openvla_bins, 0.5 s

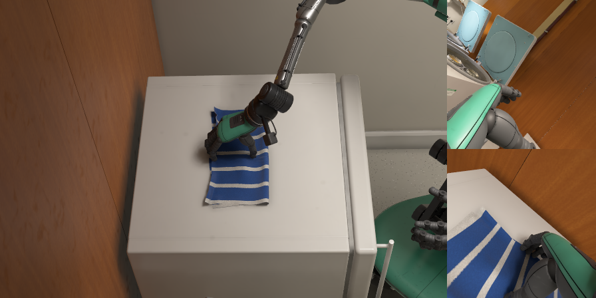R 23 15 1858, 3 60 80, -100 4 1, 81, tips 15 -3 124, 21 93 125, 4 93 125, -13 93 122, -27 95 107. L 406 120 1482, -89 -34 29, 44 -55 71, 96, tips 15 12 123, 21 -106 124, 4 -106 125, -13 -107 122, -28 -104 102. Camera 1518, -6 -59 -80

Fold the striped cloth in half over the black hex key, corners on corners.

125 128 128 128 128 128 242 128 125 127 128 133 128 128 132 128 128 132 128 128 130 127 128 128 128 128 128 128 255 128 128 128 128 128 128 128 128 128 128 128 128 128 128 128
